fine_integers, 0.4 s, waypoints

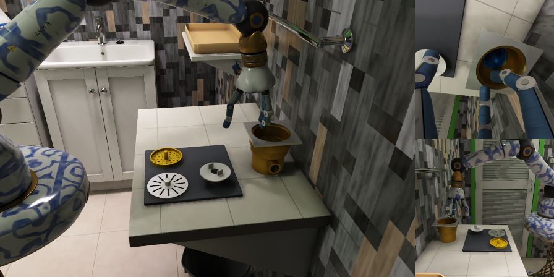R 659 82 149, 14 -5 -99, 94 -31 14, 63, tips 0 -82 147, 15 9 146, -16 9 146. Base. Camera 349 -609 528, 21 84 -50, 97 -24 1
65879,8160,14887,24514,17648,1262,6278,0,-8215,14654,1539,922,14625,-1559,916,14611,0,0,0

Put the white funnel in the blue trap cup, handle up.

58493,7149,13226,27938,11941,556,6284,0,-8180,14669,1526,884,14629,-1542,916,14614,13,3,-1
